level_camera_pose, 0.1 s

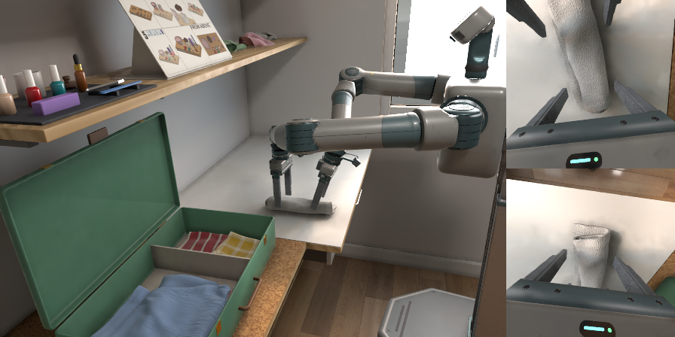R 205 694 1345, -29 96 7, -39 -5 -92, 113. L 74 699 1388, 1 100 -7, -39 -6 -92, 112. Base. Camera 738, -2 38 93, 100 7 0
R551674586471596507461495408113 L519675597501600493461494408112 B500500500

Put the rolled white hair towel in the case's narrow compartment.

R551676586474595515461504408113 L518677596505600502461504408112
